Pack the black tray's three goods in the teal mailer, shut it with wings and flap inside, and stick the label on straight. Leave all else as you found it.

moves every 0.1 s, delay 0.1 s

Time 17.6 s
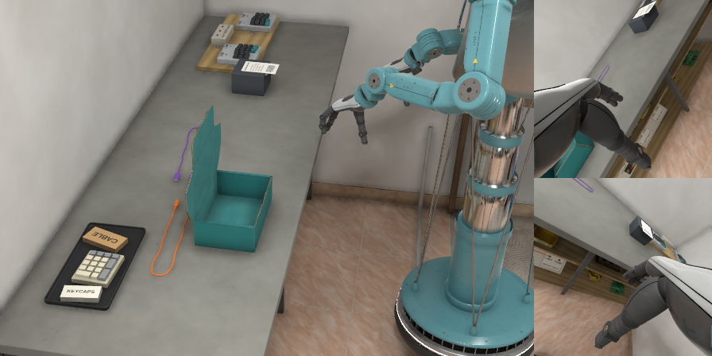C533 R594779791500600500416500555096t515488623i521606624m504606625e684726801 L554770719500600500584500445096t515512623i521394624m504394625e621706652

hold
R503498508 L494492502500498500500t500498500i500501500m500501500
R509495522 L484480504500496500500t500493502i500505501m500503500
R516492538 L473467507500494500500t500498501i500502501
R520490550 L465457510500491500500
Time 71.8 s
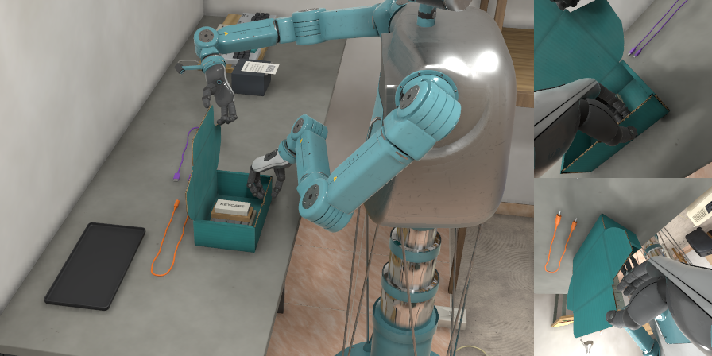C533 R468740692487505401563577496040t515519624i521574625m504575625e530705748 L502786671500600500598500482014t515470624i521441625m504440625e533742593

R498500488 Lt500495500i500505500m500505500
R498501490500500501500 Lt500495500i500505500m500505500
R500501494503499507500 Lt500495500i500501500m500505500
R501501498505499513500 Lt499495500
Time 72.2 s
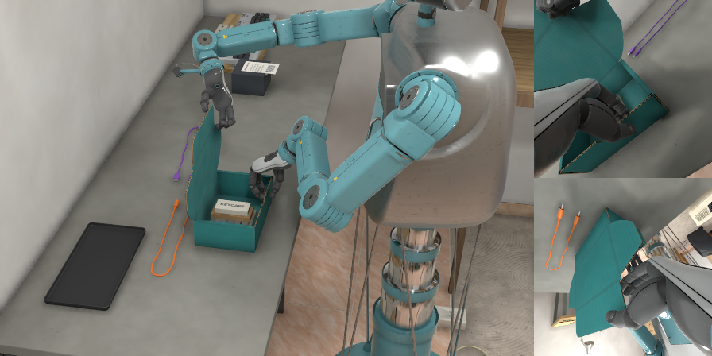C533 R467740687487506401562578497040t515519624i521574625m504575625e529705746 L502787671500600500598500482003t516465625i521446626m504446626e533742593

R502501501506499516500 Lt499495500m500500499
R503501501506498516500 Lt500495498i500505498m501503498
R503501501507498516500 L500501500t502485494i499512495m501508496
R503501500507499516500 Lt503475489i498518492m501512495
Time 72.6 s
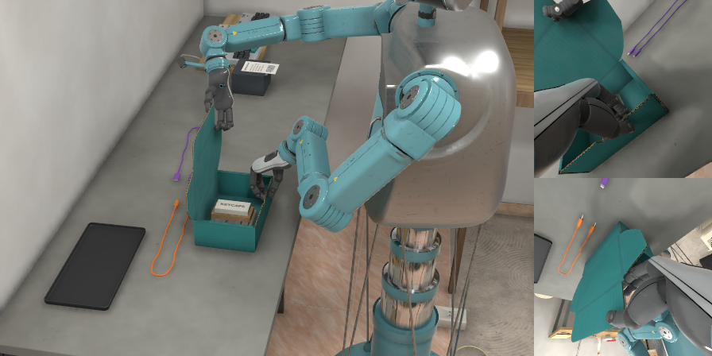C533 R468740687488512401542591505040t515519624i521574625m504575625e533704752 L502787671500600500598500482000t515462625i521447625m504447626e533742593

R504501500507500516500 Lt504472486i498519491m501512494
R504501500507500516500
R504501500507499516500
R504501500507499516500t497502500i501500500
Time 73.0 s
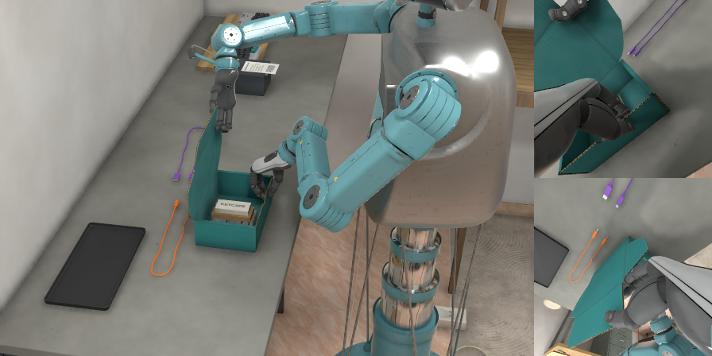C533 R470741686485518403519597515042t517518624i520574625m504575625e539703758 L502787671500600500598500482000t516461624i522449625m506449625e533742593

R503501500508499516500
R503501500508499517500i502500500
R504502500508500517500t495503500
R505503500509501516500t494503500e511494510
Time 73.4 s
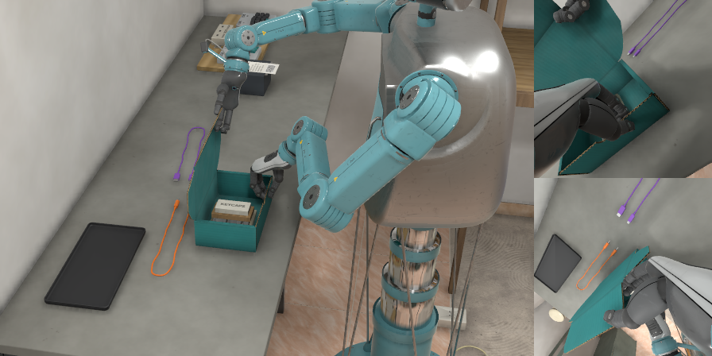C533 R471742686480524405496597525042t518518625i520574625m504575625e544702763 L502787671500600500598500482000t516461624i521449625m507449625e533742594

R505503499509501516500e510494509
R504504499509501517500t493504499i502501500
R505506499509501517500
R506508498508501516500t493504499
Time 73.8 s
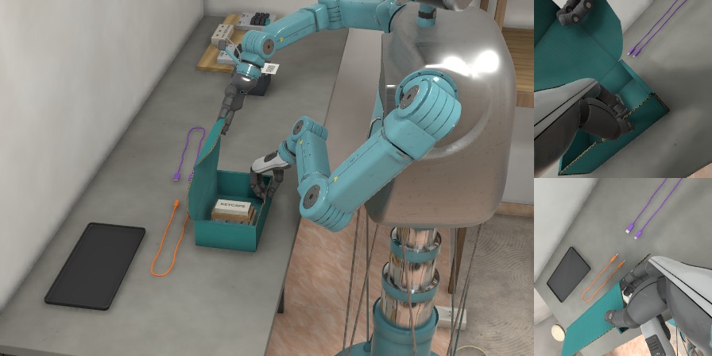C533 R474743686471530409472588538040t516519625i521573625m504575625e549701767 L502787671500600500598500482000t516461624i521449625m507449625e533742594

R507513498507501514500
R506518497506501511500i502503501
R504523497503501506500i501504501
R502525497500500500500t498504499
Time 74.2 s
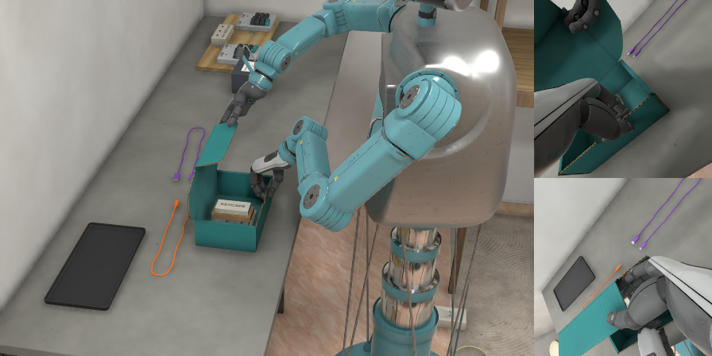C533 R476748686465531412459579545041t512519624i522574626m504575625e552703768 L502787671500600500598500482000t516461624i521449625m507448625e533742593

R499525498498499496500
R497523499497499494500t500504500i499499500
R497515499t501504500
R499507500
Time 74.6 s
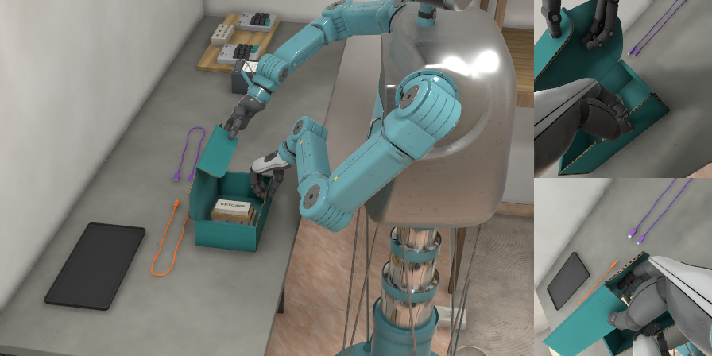C533 R475757685468529410462583541041t512519624i522575626m504575625e552707767 L502787671500600500598500482000t516461624i521449625m507449625e533742593

Rt502505500i499499499 Lt504473487m498512494
hold
R500500499t502502500i499503500m500503500 Lt503479491i498514494m499509495
R501488500499500496500t501495500i500509500m500508500 Lt502493497i500505498m503504498
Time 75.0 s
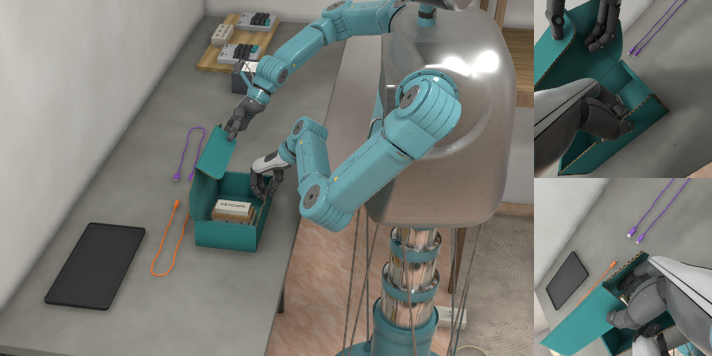C533 R476757685468530410462583541041t514519625i521574625m504575625e552707767 L502787671500600500598500482000t515461624i521449625m502449625e533742593

R501477502498500492500t501488500i500514500m500513500 L500499499t501500500i501499500m504499500
R499477504495499486500t501486500 Lt501501500i502498500m503499500
R497483504490498480500t501488499 Lt501501500i500498500m501498500
R496489504488498477500t500493499 L500498500t501501500i500498500m501498500
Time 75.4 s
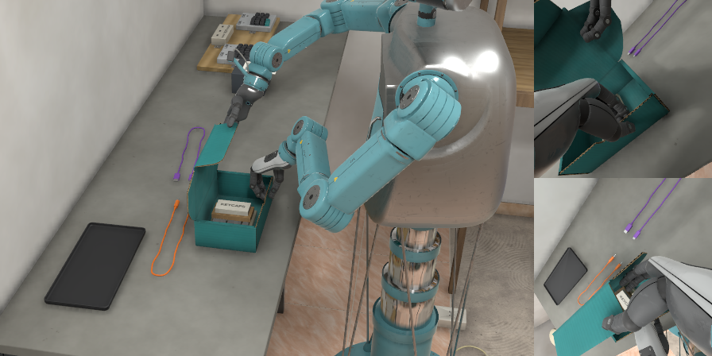C533 R476749686473529408475590536065t515507625i521587625m504587625e551703768 L502787671500600500598500482001t516463624i522447625m506447626e533742593

R497491505488498478500t500499500 L500495500t500505500i500493500m501492500
R499492512491498486500t500502500 L499484499498504499500t500511500i500488500m500487500
R502495520495500492500 L499473498496509497500t499515500i500483500m499485499
R504498522497505490500t500502500 L498472492492516494500t499518500i500482500m498484499
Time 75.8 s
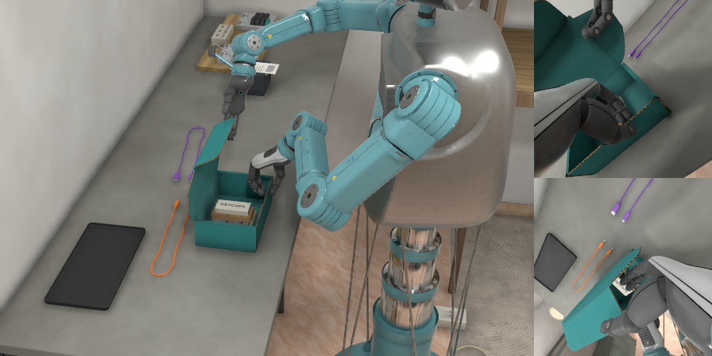C533 R476745691481521404500598521069t515505624i521588625m504588625e549701767 L502780671502600497597497476022t516473624i522435625m506435625e531740593

R505499518496510486500e506493506 L497478485488523492500t499519500i500481500m498482500
R503499513495513483500 L496481480487527492500t500518500i500482500m499483500
R502500510495514480500 L496482478486528492500t500511500m499487500e477476486
R502501509495515479500 L497483478487528493500e479476487
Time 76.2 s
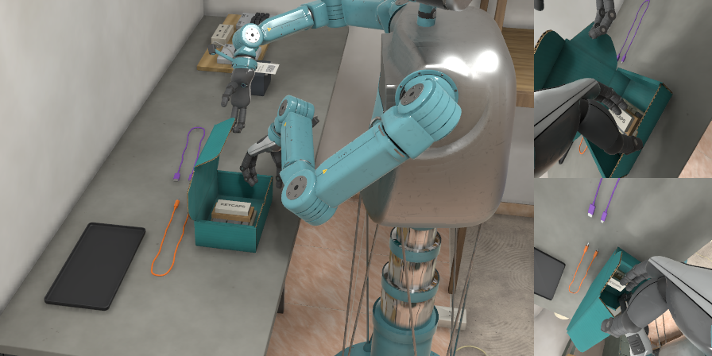C533 R477745698470520407528595512068t515505624i521588625m504588625e550699769 L500771662508597476581480445064t515493624i522413625m505415625e521731587

R501502508494515480500 L497484479488528493500
R500503508494515480500 L497484478491529492500
R499503507494515480500 L497484477494530491500
R499504506495514479500 L497485477495530491500
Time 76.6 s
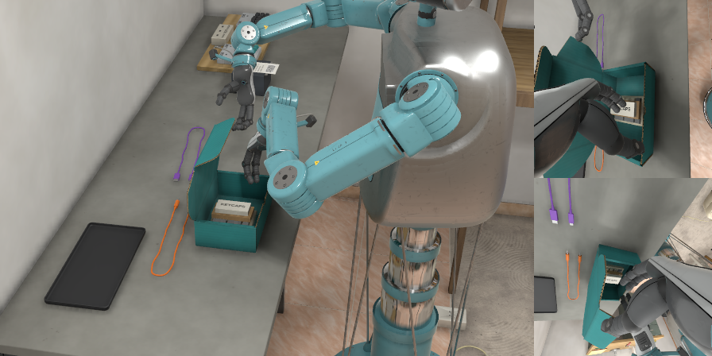C533 R476746701457523413553585497068t515505624i521588625m504588625e550699769 L499765653505592462552465422068t515495624i522412625m504412625e516724583

R498505506495514479500 L497485477496530491500
R498504507494515480500 L495485476498530492500
R498504507494515480500 L494486475500531492500
R498504507495515480500 L493488474503531492500
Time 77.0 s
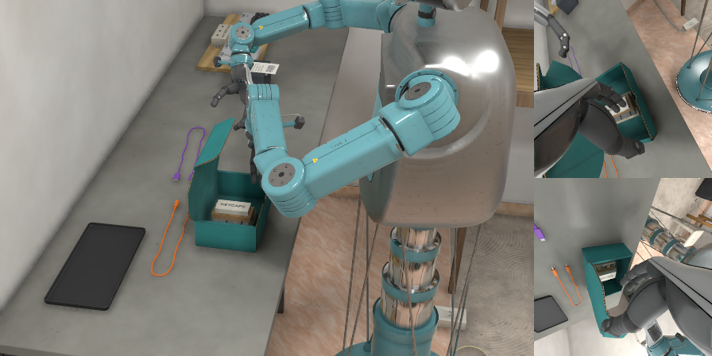C533 R475748704447531421573564476068t515505624i521588625m504588625e549700768 L498758643497590457508457410068t515495624i522412625m504412625e513717574

R498504506495515480500 L490489474506530493500
R498504506494515480500 L487491474507530493500
R498503507494515480500 L484494474508530493500
R497503507494515479500 L480499475512528496500
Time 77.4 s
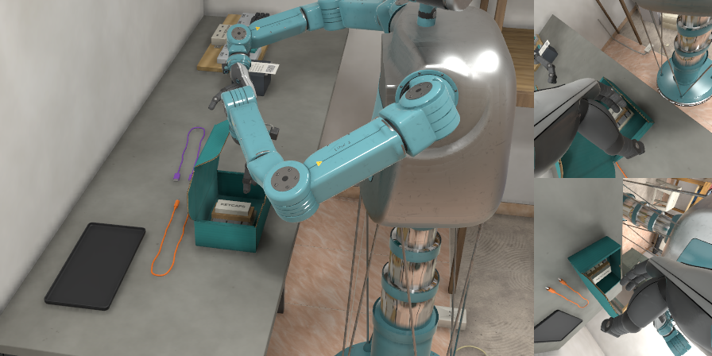C533 R474750707441542431581537454068t515505624i521588625m504588625e548701767 L493754632490594469463467413068t515495624i522412625m504412625e513713564

R497504506494514480500 L476504476516526499500
R497504506495514481500 L472506479519525500500
R497503506496513483500 L469505484520525501500
R498501504497507490500 L466501489520523504500
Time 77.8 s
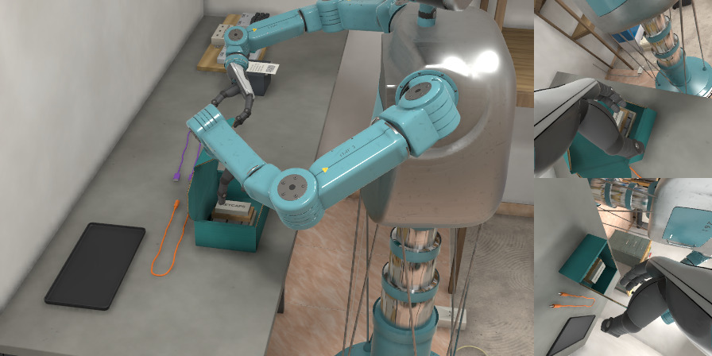C533 R473752711442555440575509435068t515505624i521588625m504588625e547702766 L482755623485599499431489428068t515495624i522412625m504412625e516713558

R500500501499502497500 L465497491521521508500
R500500500 L464493494523518512500
L465490496524515514500
R500500500500500500500 L468489499523513514500
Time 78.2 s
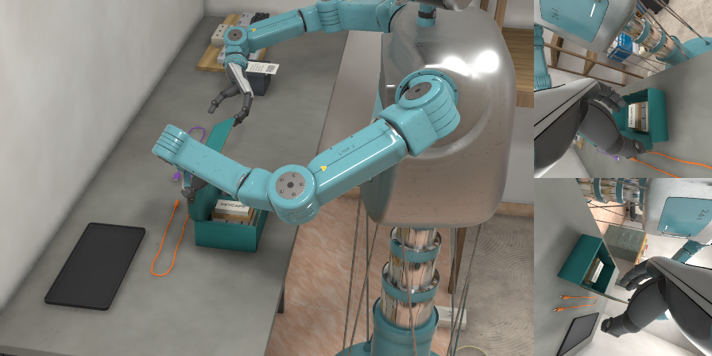C533 R473752711442557441573503432068t515505624i521588625m504588625e547702766 L466753621478591536414499450068t515495624i522412625m504412625e515712560

L473489501519511512500
L484493501511507508500
hold
hold
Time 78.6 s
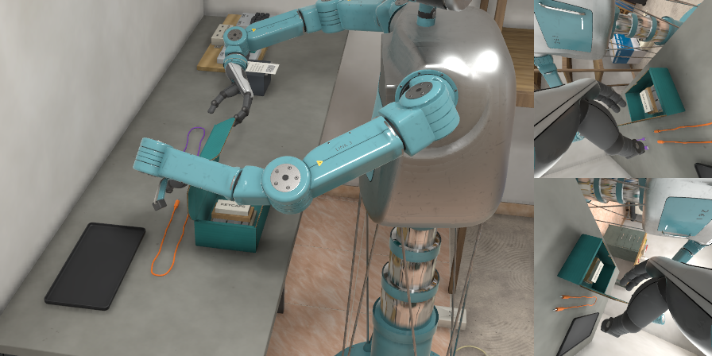C533 R473752711442557441573503432068t515505624i521588625m504588625e547702766 L457749622473576559408497461068t515495624i522412625m504412625e512710565

hold
R499504495t500504500i500496500m500497500 L500506504500500499500t500496500i500503500m500503500
R498508489499500499500t500509500i500491500m500492500 L501511508t500490500i500509500m500508500
R496513484499500498500t500513500i500487500m500488500 L501516512500500498500t500487500i500513500m500512500
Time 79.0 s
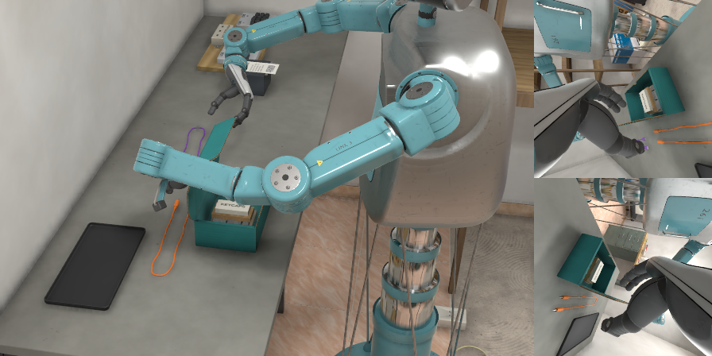C533 R473753710443557441573503432065t515507624i521586625m504587625e547702765 L457750623473576559408497461065t515493624i522413625m504413625e512711566

R494515480499500498500t500512500i500488500m500488500 L500519513500500498500t500488500i500512500m500512500
R495514481499500498500t500511500i500488500m500488500 L500518513500500498500t500490500i500512500m500512500
R496511484t500509500i500490500m500489500 L501515512500499499500t500491500i500510500m500511500
R498508489500504500500t500508500i500496500m500495500e499501499 L502511509500496500500t500493500i500505500m500505500
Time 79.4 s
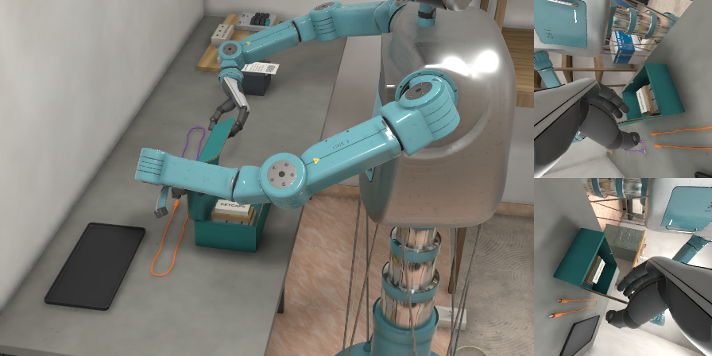C533 R470759701444558440573500432033t516522624i521569625m504570625e542707760 L457759629475577559408500461033t515478624i522430625m504430625e511713573

R499505492500508501500t500502500i500497500m500496500 L502507506501492500500t500497500i500504500m500504500
R501502495499512501500t500503500 L501503503501488500500t500501500i500501500m500501500
R502500496499515501500t500502499i500496499m500498499 L501501502501485501500t500497499i499504499m500502499e514513476
R504500498499517501500t500501500i500499500m500499500 L504500500501483501500t500498500i500501500m500501500
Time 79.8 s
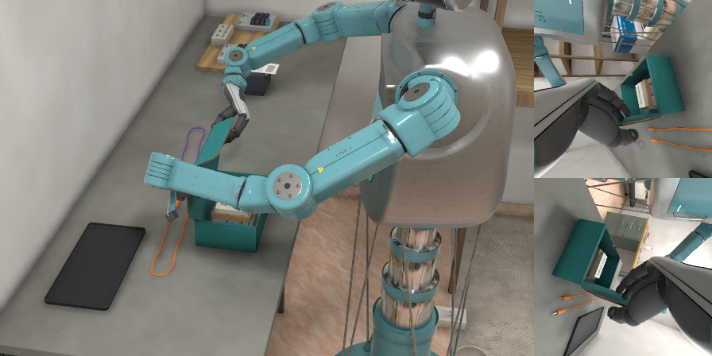C533 R470761699435557450561500420025t516526624i521566625m504566625e547707764 L457761631465576555416500446026t515475624i521434625m504433625e516719566

R506500498499518502500t500503500i500498500m500499500 L507500499502482501500t500496500i500502500
R508500498499518502500t500507499i500497500m500497500 L508500499502482502500t501493499i500503500m500502500
R509500497499517502500i500496499m500497499 L509500499502483502500t501493498i500504499m500503499
R509500496499518502500m500495499 L509500500502482501500t501493498i500504499m500505499
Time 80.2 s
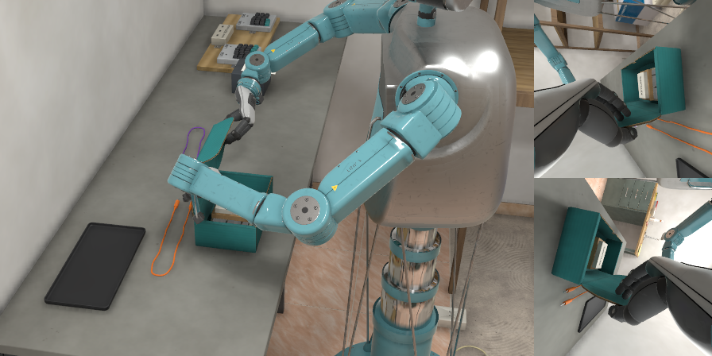C533 R472761699424555466541500409021t515529624i521563625m504567626e553706768 L460760630452575546430499428021t515471624i521436625m504432626e522723557

R508500495500519502500t500503500m500495499 L509500501501481501500t500498500i500502500m500504499
R507500494500520502500t501500500i500501500m500496499 L508500502501480502500t500501500i500499500
R506499493499520502500t500499500i500502501 L508500503501480502500t500502501
R505499492499521502500t500499500m500497499 L508500504501479501500i500498500m500503499
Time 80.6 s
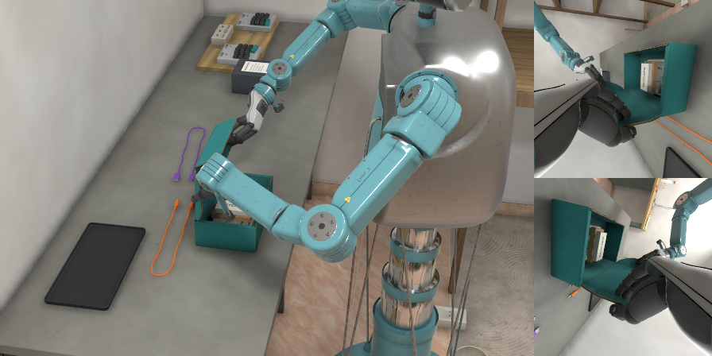C533 R475761697416552489514500401019t515530624i521562624m504566626e556701771 L463761631439573532453499412019t515470624i521438625m504432626e530727549

R505500493500521501500t500499500m500498500 L508500505501479501500t500501500
R505501494501521501500i500501500 L508500505501479501500i500499501
R505500494501520501500 L508500505500481501500t501500500
R504500497501513501500m500498499 L505499503500488501500i500499500
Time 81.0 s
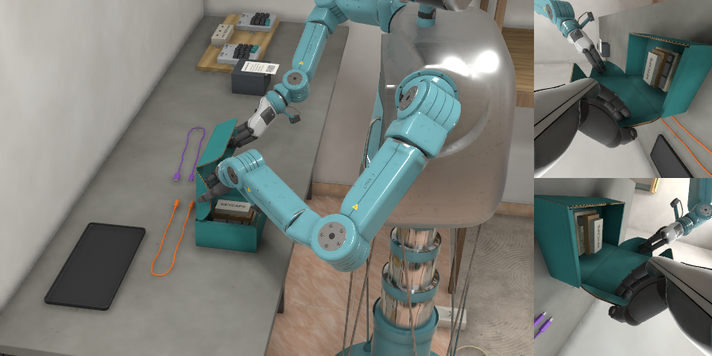C533 R477761695415551514483500401023t515527624i521564625m504566626e547695768 L466761632431572513482500402022t514472624i521437625m504433625e536731547

Rt500501500 L501500501500495501500
R500501500500501500500
Lt501499500
Rt501501500
Lt501498500
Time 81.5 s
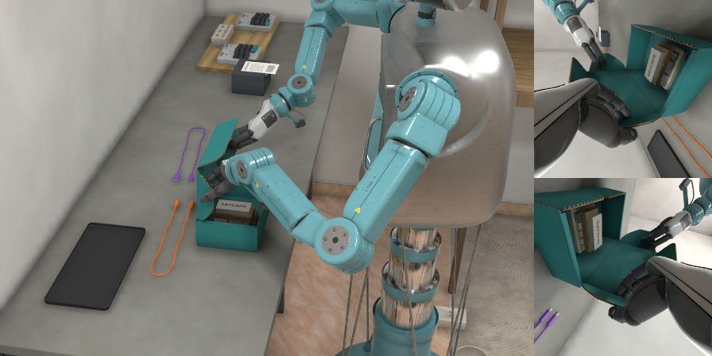C533 R478761694416551521476500403024t514527624i521564625m504566626e545696766 L467761632430571508489500401024t515473624i521436625m504433626e539734549

R500499498500502500500t501508498i500497499m500496498 L501500501500498500500t501491498i500505499m500505499
R501500495500506499500t502518495i500490497m500493497 L503500505500494501500t502482495i499511497m500508497
R502500492499509498500t503527491i499484495m500489496 L505500507500491502500t503474491i499516495m500511496
R502499490499509498500t503524491i499485495m500490497 L506500508500490502500
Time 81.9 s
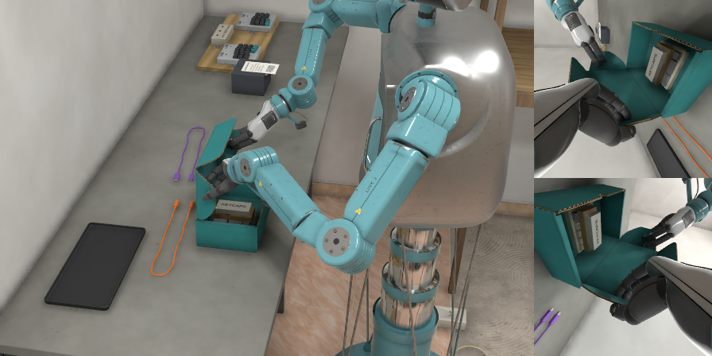C533 R479761693419552527469500405006t516538621i521555622m504563624e542697763 L468761634429570502496500400005t516462621i521446622m504437624e540737552

R501499490499509498500t502516494m500488496 L505500508500490502500t502484494i500509497m500510497
R500499491499510498500t502515494i500490496m500489496 L504500508500490502500t502484493i500509496
R499499491499511498500t501516493i500489495m500490496 L503500508500490501500t502483493i499511496m500509497
R498499491499511498500t501517493i500488495m501490496 L502500509500489501500t502482492i499512495m500509497
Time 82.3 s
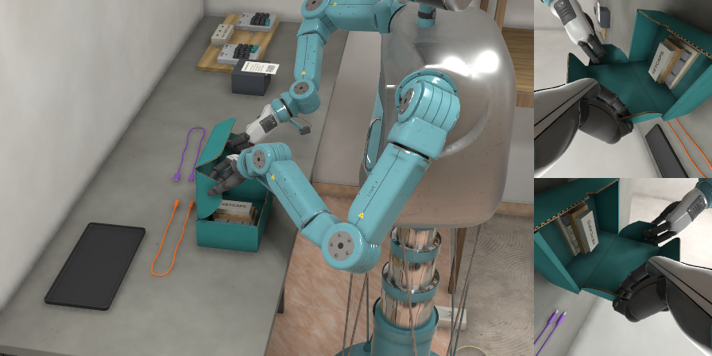C533 R479761690424555536457500410001t516540621i521554622m504559624e538700759 L469760636427569493509500400001t516459621i521447622m504441624e543742557

R497499492499510497500t501518493i499488495m501491497 L502500509500489501500t502481492
R498499492498510497500t501515495i499489496m501493498 L501500509500490501500i499513494
R500501493498508499500t501517493i498488495m500493497 L503502507500492503500t502480491m501507497
R503504494499504503500t501518492i499486494 L506504504501496506500i499514494
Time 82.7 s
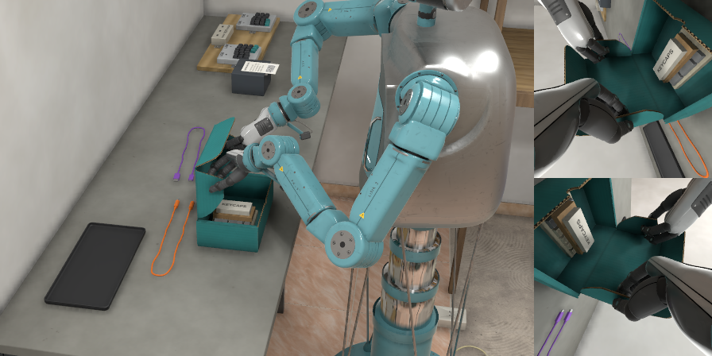C533 R478760687432558545444500417000t516541622i521553623m505556624e533702753 L470760639428567482524500403000t516459622i519447623m504444624e545747566

R507507496499501506500t501520492i499485493m500492497 L508507501502499508500
R509509498499499508500 L510509499503501510500
R510511498499497508500i499485493 L510510498503502511500t503480491i502515493m500505498
R510512499500497508500t502520491i500484492 L510511498503503511500
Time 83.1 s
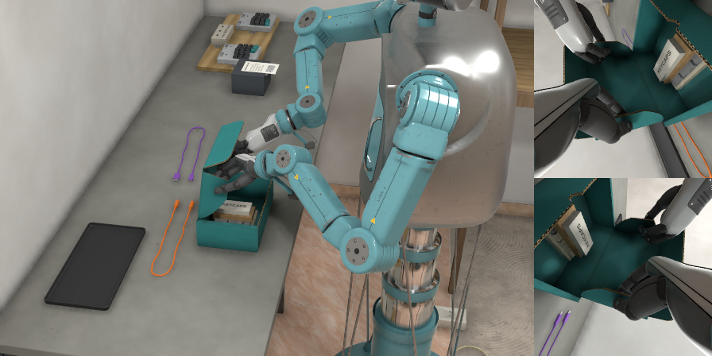C533 R481762685428552545444493418000t515541622i520553623m504555624e533708750 L473762640420558484525507403000t514459621i517447623m505445623e553750566

R510512500500497509500e506513498 L510512498503502510500
R510512500499497509500 L510513498503502510500
R510512500499497508500 L510513498503502511500i503516492
R510511499500497508500 L510513497502503511500
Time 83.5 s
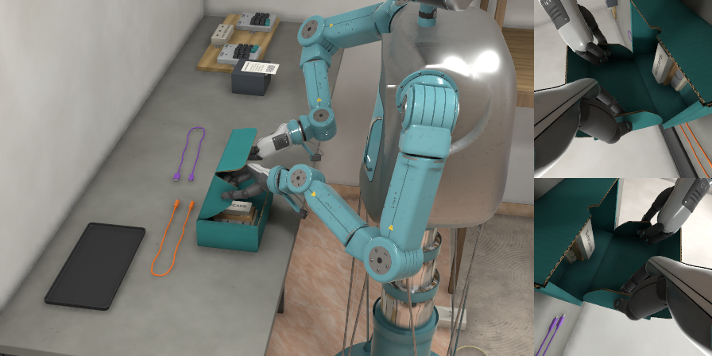C533 R486766685420543542448485416000t514541622i517553623m504555624e536713750 L477766639412545489520515403000t514459621i517447623m505445623e565752564

R509511499501496508500i503483491 L509513497501504510500
R508512500502493507500 L508514497500506508500
R508512501504491506500 L507514497498509507500
R507512502506490505500e510504508 L506514496496511506500
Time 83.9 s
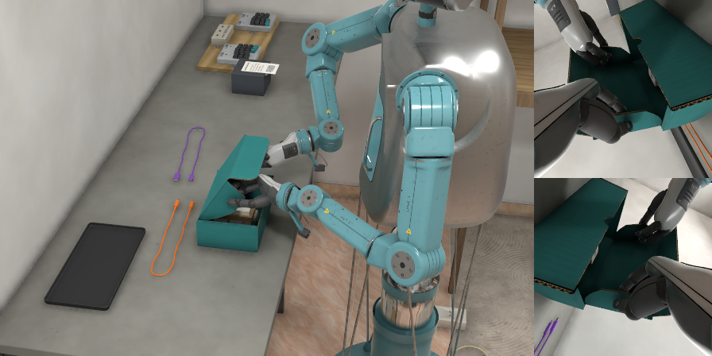C533 R489770684412532536457481412000t515541622i520553623m504554624e539718750 L481770638405532496510519402000t514459622i520447623m505445623e576754563

R506512502508488503500e513503511 L505513496494511506500
R505511503510487501500t501520491i500483492m500495499e513499514 L504512496491512505500
R504510504512487501500e511496514 L502511496489513505500
R503509504512487501500e511495513 L502511495488513505500t503479491i500517492m500502500
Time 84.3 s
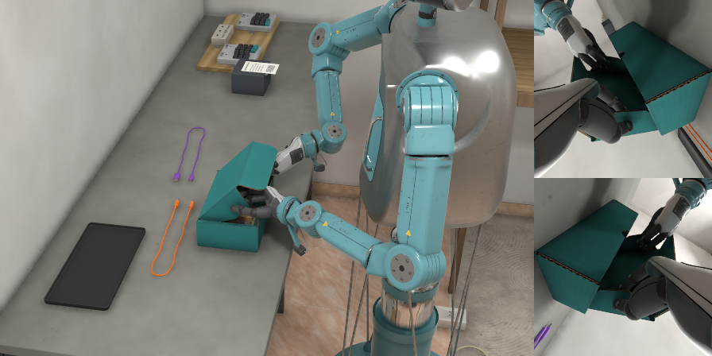C533 R492774685406524524474492404000t515541622i519553623m504553624e544719754 L483773637403523510492509401000t515459622i520447623m505446623e575751556

R502507503510490500500i501482490m500497498e509496510 L501509495490510503500
L500506497495505501500
L499504499
Li500519490
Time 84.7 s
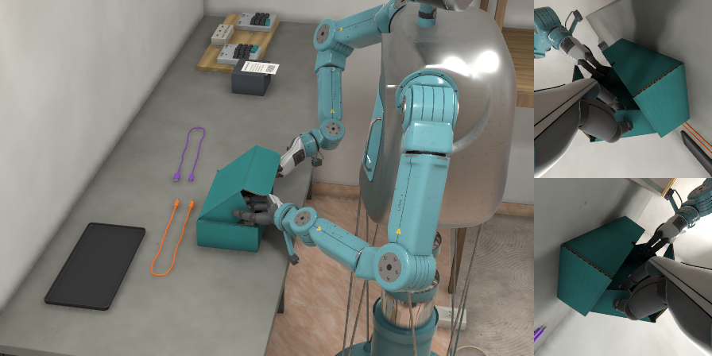C533 R493776686403520516484503401000t515540623i520553623m504552623e547718758 L484776636404520519480498402000t515459622i519446624m505446624e568746548

hold
Rm500498500 L500502500t501490497i500510496m500501500
L501501500t499500500i499501500m500499500
L501501500500500500500t499500500i498499500
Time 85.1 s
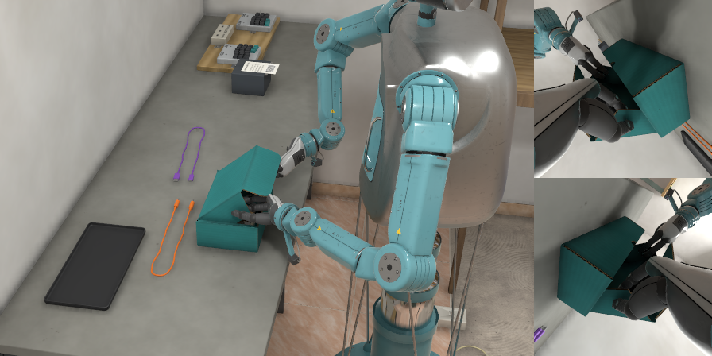C533 R493776686403521516484502401000t515540623i521553623m504553624e547718758 L484776636404520519480498402000t516460622i521447624m505446624e568746548

L501500499t500501499i499498500m500498500
L501500499t500501499i499497500m500497500
L501500500t500501499i499497500m500497500
L509498498t500509501i500490501m500490501
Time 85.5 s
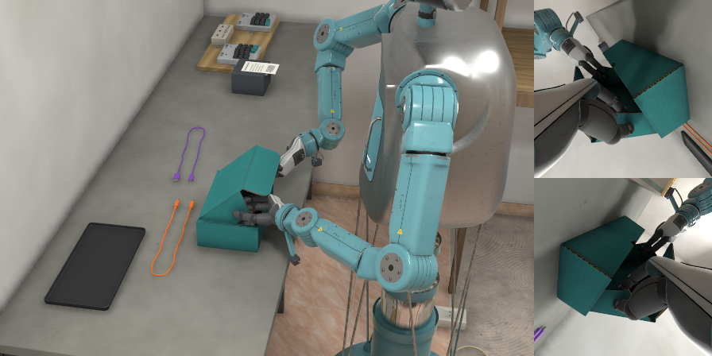C533 R493776686403520516484502401000t515540623i521553623m504553624e547718758 L485776635404520519480498402004t515463622i519444624m505444624e569746548

L524495495t501518501i501484501m500486501
L532493491t501526501i501480501m500485501
L531493487t500523501i501480501m500484501
Rt500520492i499481490 L523495479t500519500i501481500m500482501
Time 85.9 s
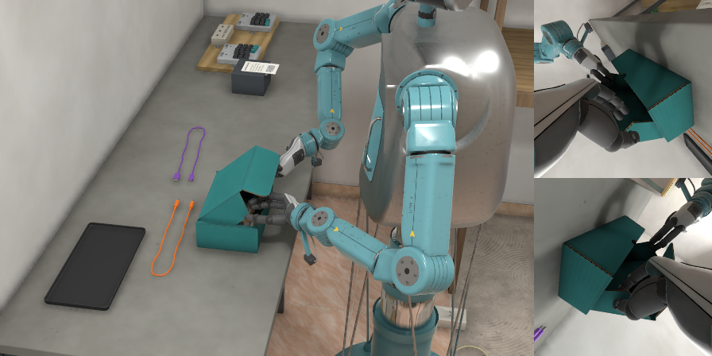C533 R493776686403520516485502401000t515540623i521552623m504553624e547718758 L495773633404520519480498402041t515483624i520426625m505429625e576745545

L512497468t500515500i501481500m500480501
L503495465t500513501i501481500m500478500
L499490471t500512500i500489500m500483499
L494488477502498498500i500494499
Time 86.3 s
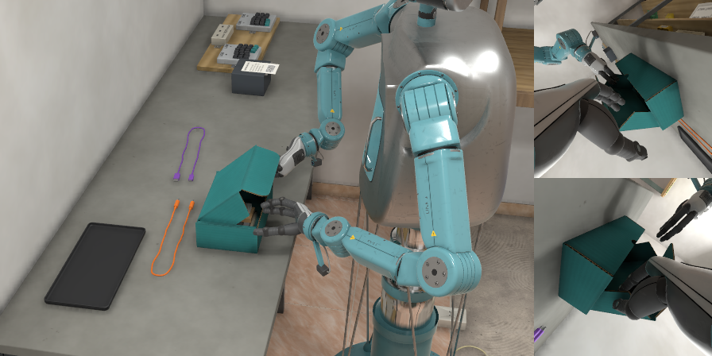C533 R493776685403520516485502401000t514540623i520552623m504553624e547717758 L500771620404520519480498402086t515504625i521401626m505404626e586739537

L487490480506496493500
L476495479509493487500
L464499476512491482500i500499500
L456501475514489479500
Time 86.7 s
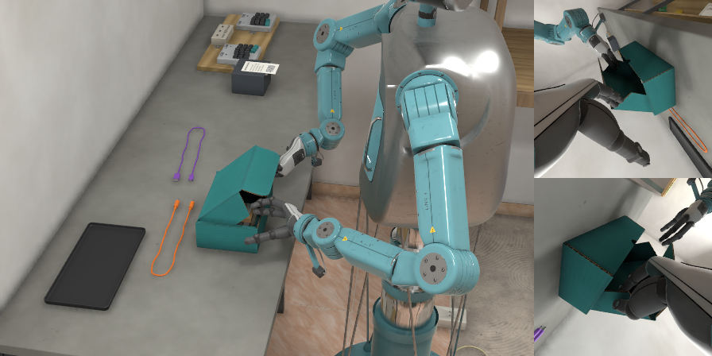C533 R493776686403520516485502401000t514540623i520552623m504553624e547717758 L492768611406532515488510401095t515508624i521398625m505397625e583733531

Rt501520491i500481489m501498499 L452502477513489477500
L454499488511490477500
L459493502508490479500
L467487519506489478500
